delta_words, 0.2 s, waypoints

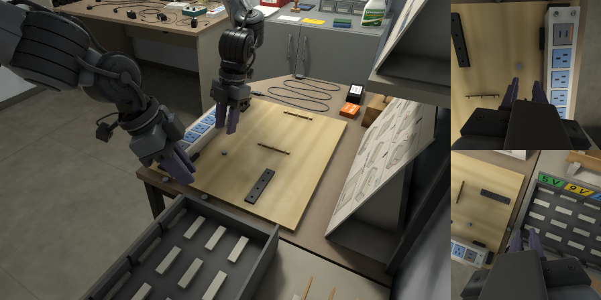R -83 375 399, 42 91 -1, -1 0 -100, 16. L -12 455 666, -15 98 -16, -73 1 69, 31. Base. Camera 531, -2 63 78, 100 3 0

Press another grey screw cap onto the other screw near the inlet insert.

R right 0 tipaway 0 L left 3 down 9 near 26 tipaway 6 cw 12 tipright 6 B500500500
